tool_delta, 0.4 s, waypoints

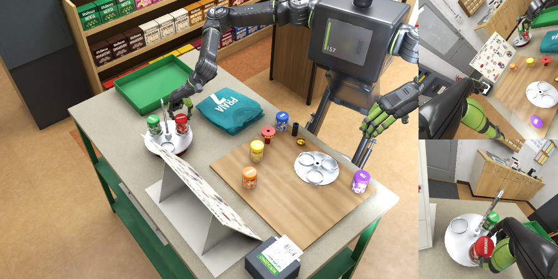R -167 1014 1084, -2 98 -19, -100 -1 7, 28, tips 15 16 125, 15 74 126, 6 45 62, -10 43 56, -22 42 51. L 428 753 743, 1 100 0, 98 -1 21, 96, tips 15 12 123, 21 -106 124, 4 -106 125, -13 -107 122, -28 -104 102. Base. Camera 1955, -4 73 69, 100 6 0

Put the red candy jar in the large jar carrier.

R500499502500500500508t499493500i501508500m500500501r500500501l501499500 L500500500 B500500500
